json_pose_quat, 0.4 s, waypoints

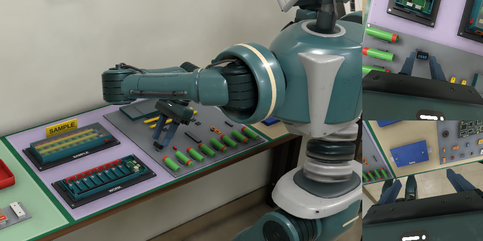R 312 -314 241, 0 0 -100, 0 -100 0, 110. L 381 198 28, -2 47 -88, 100 4 0, 36. Base. Camera -739 1025 934, 67 -54 -52, -60 -80 5
{"right": {"position": [0.312, -0.314, 0.241], "rotation": [0.000, -1.000, 0.000, 0.000], "gripper": 0.110}, "left": {"position": [0.381, 0.198, 0.028], "rotation": [0.176, -0.672, -0.699, -0.169], "gripper": 0.036}, "base": [0.000, 0.000, 0.000]}

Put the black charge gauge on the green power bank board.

{"left": {"position": [0.381, 0.201, 0.022], "rotation": [0.174, -0.670, -0.702, -0.165]}}
